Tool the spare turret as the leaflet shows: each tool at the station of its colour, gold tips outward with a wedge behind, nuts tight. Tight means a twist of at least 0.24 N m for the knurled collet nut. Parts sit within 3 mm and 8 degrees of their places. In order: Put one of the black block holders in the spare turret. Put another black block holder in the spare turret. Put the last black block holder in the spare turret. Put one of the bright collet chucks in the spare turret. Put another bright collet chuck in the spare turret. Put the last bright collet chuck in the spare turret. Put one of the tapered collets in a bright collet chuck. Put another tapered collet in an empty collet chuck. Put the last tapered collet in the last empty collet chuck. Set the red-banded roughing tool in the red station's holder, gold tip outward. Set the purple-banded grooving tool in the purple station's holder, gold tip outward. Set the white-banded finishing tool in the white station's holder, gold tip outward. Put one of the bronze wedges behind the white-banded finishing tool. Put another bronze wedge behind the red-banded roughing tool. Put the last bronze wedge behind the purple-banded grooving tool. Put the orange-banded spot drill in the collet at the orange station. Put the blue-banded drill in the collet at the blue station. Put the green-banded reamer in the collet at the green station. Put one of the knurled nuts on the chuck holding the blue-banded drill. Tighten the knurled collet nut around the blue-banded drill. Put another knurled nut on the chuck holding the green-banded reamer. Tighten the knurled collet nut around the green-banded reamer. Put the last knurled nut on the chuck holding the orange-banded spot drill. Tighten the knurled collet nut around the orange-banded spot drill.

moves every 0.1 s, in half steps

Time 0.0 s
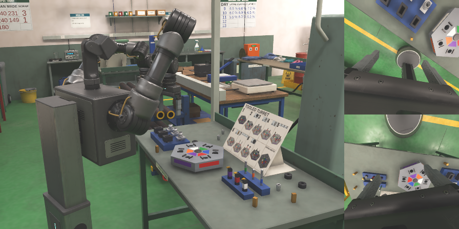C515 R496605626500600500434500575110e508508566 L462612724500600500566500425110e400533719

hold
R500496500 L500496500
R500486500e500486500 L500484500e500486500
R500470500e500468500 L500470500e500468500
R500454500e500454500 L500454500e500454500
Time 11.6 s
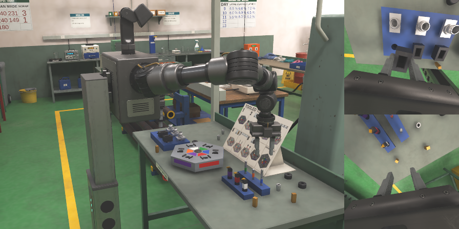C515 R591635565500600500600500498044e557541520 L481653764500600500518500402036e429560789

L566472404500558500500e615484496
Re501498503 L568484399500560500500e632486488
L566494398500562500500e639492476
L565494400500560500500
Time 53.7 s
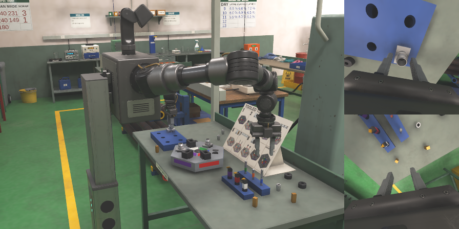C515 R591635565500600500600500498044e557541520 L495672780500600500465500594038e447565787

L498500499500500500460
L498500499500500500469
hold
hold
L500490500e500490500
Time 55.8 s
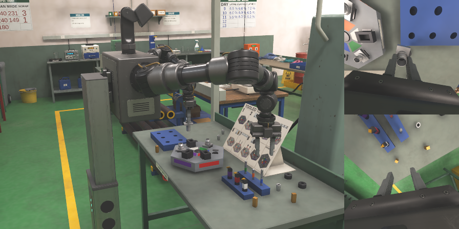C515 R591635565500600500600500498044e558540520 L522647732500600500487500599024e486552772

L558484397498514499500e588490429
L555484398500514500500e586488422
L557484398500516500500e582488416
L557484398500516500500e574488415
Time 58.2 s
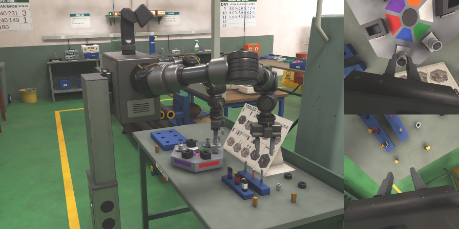C515 R591635565500600500600500498044e557541520 L556662673500600500517500599024e525563717

L500540500e498524495
L500534500e499518493
L497528501
L498516499
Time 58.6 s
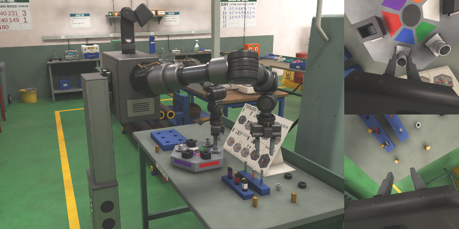C515 R591635565500600500600500498044e557540520 L556669673500600500517500599024e525568716

hold
L500498500
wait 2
L500500500500500500520
hold
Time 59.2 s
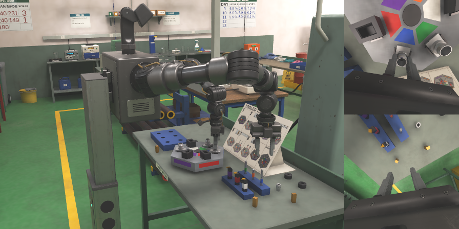C515 R591635565500600500600500498044e557540520 L556669673500600500517500599025e525569715

hold
hold
hold
hold
L497488501
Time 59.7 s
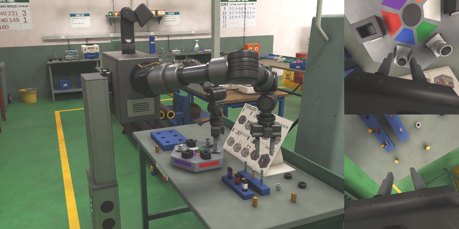C515 R591635565500600500600500498044e557540520 L556669673500600500517500599044e525569715

L497464501
L492444518
L482440547
L468454578
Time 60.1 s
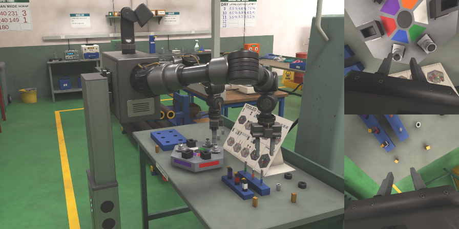C515 R591635564500600500600500498044e557540520 L554661676500600500517500599044e524562721

L458474602500502500500
L452492614500504500500
L453500617500504500500
L456502607e448486595
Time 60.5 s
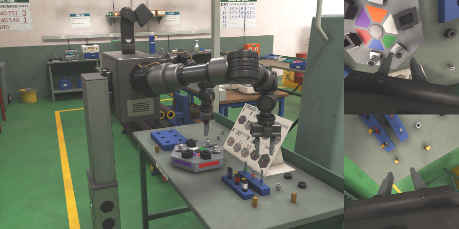C515 R591635565500600500600500498044e557540520 L545657700500600500519500598044e516558741

L459504594499502502500e450488574
L468502573
L478502556500502500500
L488500532
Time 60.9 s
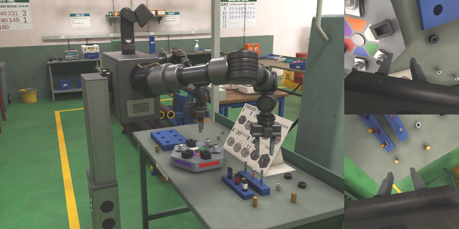C515 R591635565500600500600500498044e557540520 L539658713500600500520500598044e507557753

L494500513
hold
hold
hold
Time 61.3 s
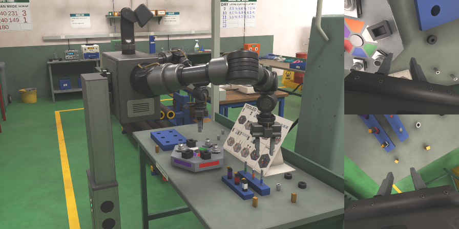C515 R591635565500600500600500498044e557540520 L539658714500600500520500598044e506557755

B500500499
L499500502 B502500491
B506500475
R499500497 L501500498 B511500457
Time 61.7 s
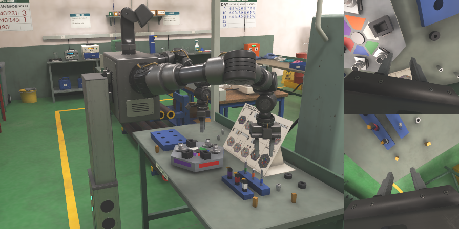C515 R589634559501600500600499494044e555540517 L544658711501600499524500597044e510557753

B514499443
R503504493 L505500493 B516499434
R501502494500502500500 L504500495502502501500 B517499431
B517499434
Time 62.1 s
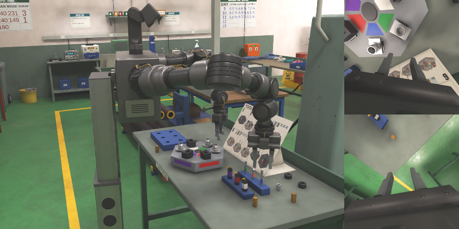C515 R580635533500600500597500474044e539540500 L565658690500600500543500590044e539557740

R497498501 B515499443
R498498504 B512499454
B507500470
R500498504 L497500503
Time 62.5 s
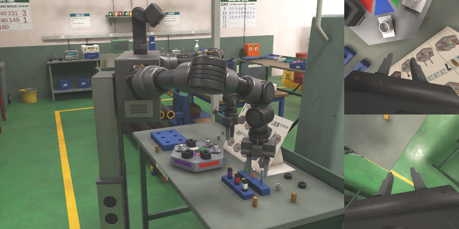C515 R573635519500600500593500463044e526541489 L576658677500600500553500585044e558556726

R499498506500498500500 L496500505
R499496506
hold
hold
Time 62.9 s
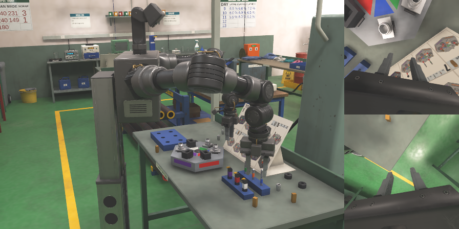C515 R573635520500600500593500464044e526540489 L575658678500600500553500585044e558557726

L501500498
L501498498500498500500
hold
hold
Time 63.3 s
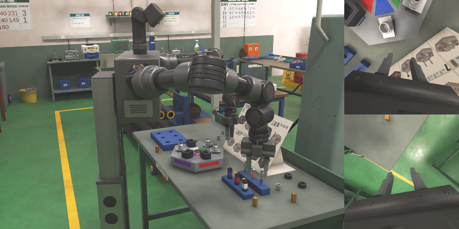C515 R573635519500600500593500464044e526540489 L575658677500600500553500585044e558557727

hold
hold
L500500520
L498500545500502500500
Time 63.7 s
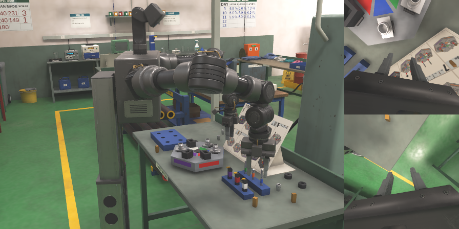C515 R573635519500600500593500464044e526540489 L575658680500600500553500585044e558556727

L497500577
L496500599500502500500
L497500612500502500500
L498500615500504500500
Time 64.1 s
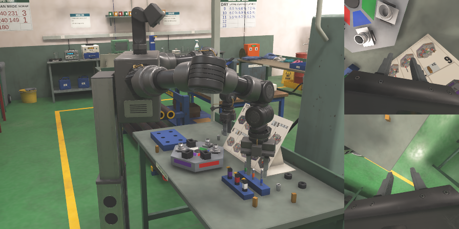C515 R573635519500600500593500464044e526540489 L575658698500600500554500584044e551556741

L496500614500504500500e449488578
L497500612500504500500
L497500612500504500500e442502573
L498500615e438516571
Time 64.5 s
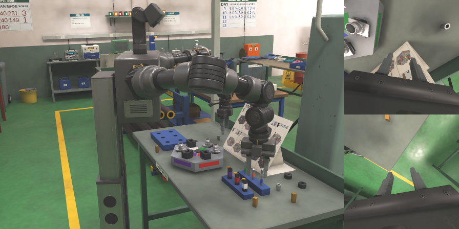C515 R573635519500600500593500464044e526540489 L574658720500600500557500582044e541555756

L495502616500504500500e440512563
L498506615e447502551
L497514612502504501500e456502542
L497524608
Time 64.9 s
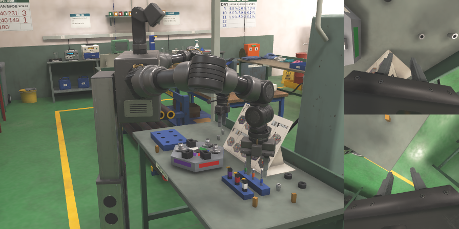C515 R573635519500600500593500464044e526540489 L574660743500600500558500581044e530556767

L498540600502502501500
L497556588500502500500e475542517
L498566565e488548508
L498566539
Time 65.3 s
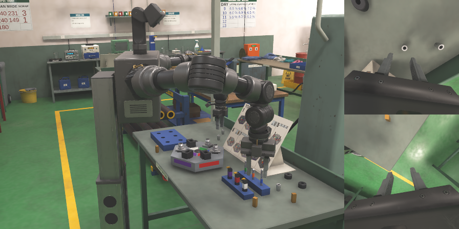C515 R573635519500600500593500464044e526541489 L573671758499600500559501581044e526563771

L501552513501502498500
L501538503
L500520500
hold
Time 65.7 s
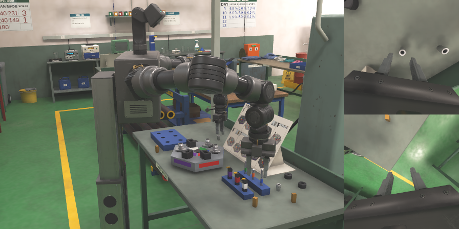C515 R573635519500600500593500464044e526541489 L573677759500600500560500580044e527568769

hold
hold
L494512504
L491526507
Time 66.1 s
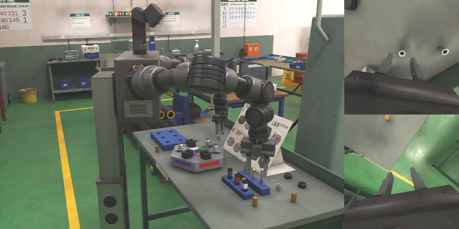C515 R573635519500600500593500464044e526541489 L573679760500600500560500580044e527568769

L491536507
L497536503
L500524500
hold
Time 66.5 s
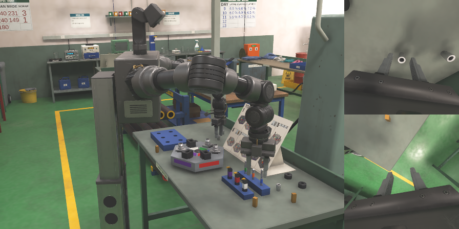C515 R573635519500600500593500464044e526541489 L572684760500600500560500580044e527573768

L500500500
hold
hold
L499500502500498500460
L499500502500498500460
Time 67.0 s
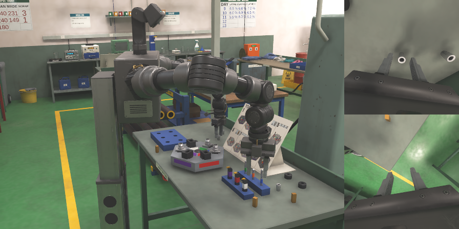C515 R573635519500600500593500464044e526541489 L572684760500600500560500580044e527573768

L500500500500500500460
L498500499500500500460
L500498500500500500473
L500498500
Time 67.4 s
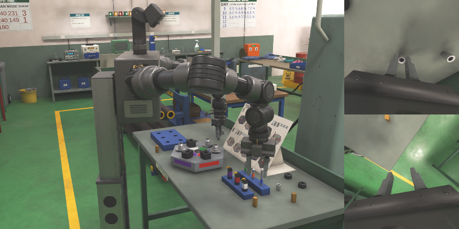C515 R573635519500600500593500464044e526541489 L572684760500600500559500580019e527573768

L499488497
L497468492
L491446474500502500500
L482432446
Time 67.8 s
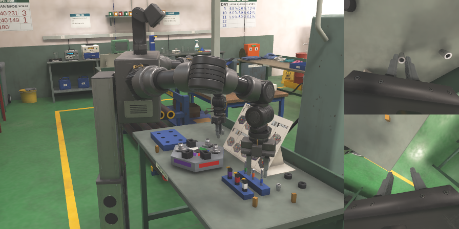C515 R573635519500600500593500464044e526541489 L571679758500600500560500580019e526569770

L471432422500502500500
L467440405500504500500
L466452398
L464456393499504502500e525478483
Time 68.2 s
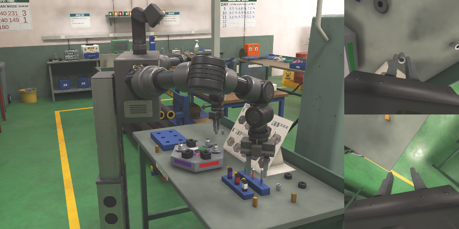C515 R573635519500600500593500464044e526541489 L565667742501600500561499579019e524563771

L463456394499504502500e532476477
L462456396
L462456396500504500500
L463456394
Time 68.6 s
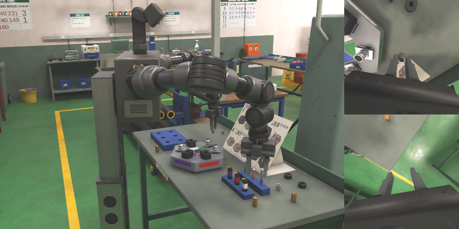C515 R573635519500600500593500464044e526540489 L559660724500600500563500578019e531559766

L463456394499504502500
L465458395499504502500e561476435
L466470402e560482432
L472486418500504500500e554494432
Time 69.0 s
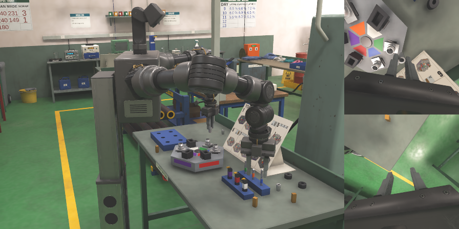C515 R573635519500600500593500464044e526540489 L551651701500600500565499576019e542555755

L478506445e538506449
L489520471
L495524491
hold
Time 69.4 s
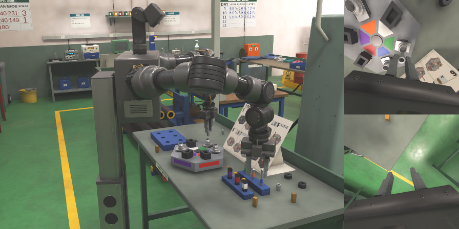C515 R573635519500600500593500464044e526540489 L548654693500600500566500575019e548558748

hold
hold
L500500500
L500502500
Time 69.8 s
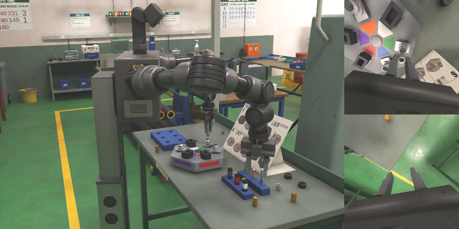C515 R573635519500600500593500464044e526540489 L548654694500600500566500575019e548558748

L498512506
L495524511
L495536511
L496540505
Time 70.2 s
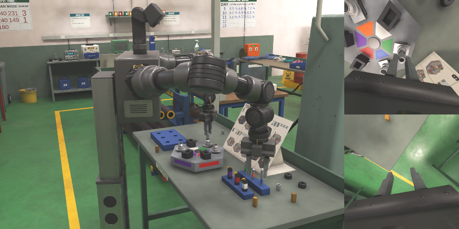C515 R573635519500600500593500464044e526540489 L548657695500600500566500575019e547561749

L500536500
L499528497
L500516500
L500506500
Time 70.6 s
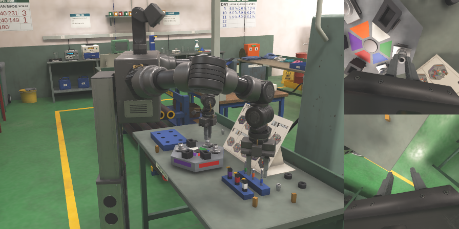C515 R573635519500600500593500464044e526540489 L548664695500600500566500575019e547566748

hold
hold
hold
L500502500500500500525
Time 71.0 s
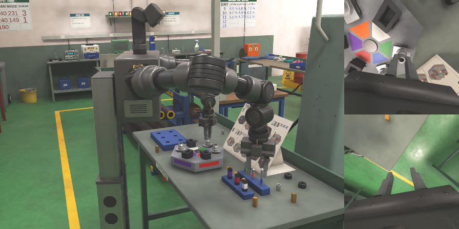C515 R573635519500600500593500464044e526540489 L548664695500600500566500575019e547566748

hold
hold
hold
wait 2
L501486503
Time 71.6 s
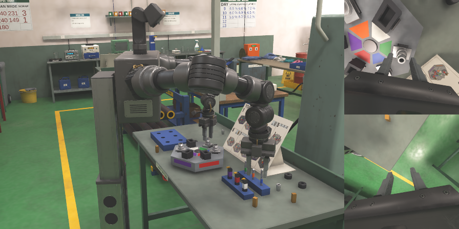C515 R573635519500600500593500464044e526540489 L548664695500600500566500575044e547566748

L503466508
L510456526
L520464559
L532480588500502500500e444470569
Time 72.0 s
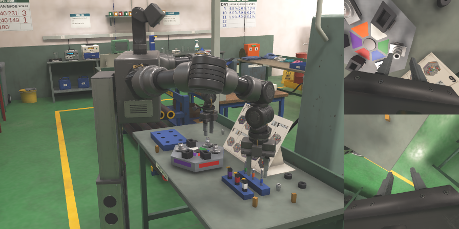C515 R573635519500600500593500464044e526540489 L550658700500600500566500575044e543561753

L538500608
L542514614500504500500
L542518614
L543518612500504500500
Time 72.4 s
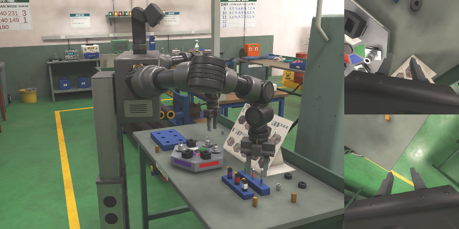C515 R573635519500600500593500464044e526540489 L557659721500600500568500574044e531559766

L541518612
L542520610
L541520612500502500500e475502517
L541520612500504500500e483504510
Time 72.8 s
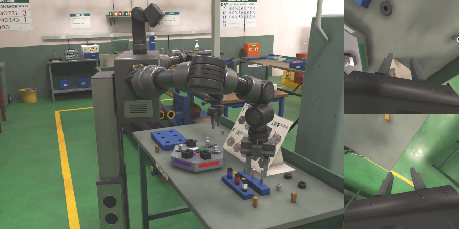C515 R573635519500600500593500464044e526540489 L565663743500600500569501573044e523561772

L541518612501504498500e495504507
L541518612
L541518612503502499500
L542518610
